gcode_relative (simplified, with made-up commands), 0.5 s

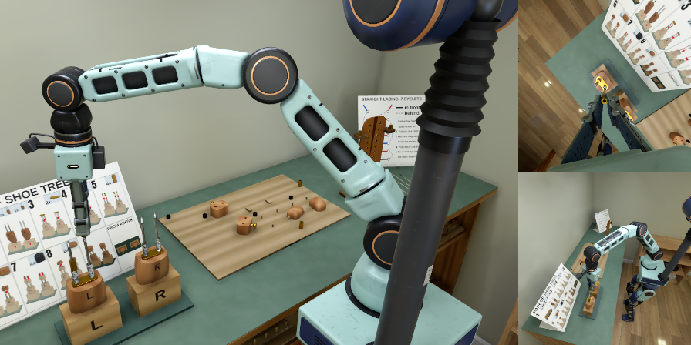R 465 432 307, 2 6 -100, 93 -38 -1, 11. Base. Camera -309 594 811, 69 -55 -47, -61 -79 3

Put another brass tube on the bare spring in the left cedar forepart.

G91 G1 X-0.3 Y-0.7 Z-12.0 A0.0 B0.0 C0.0 S0.3
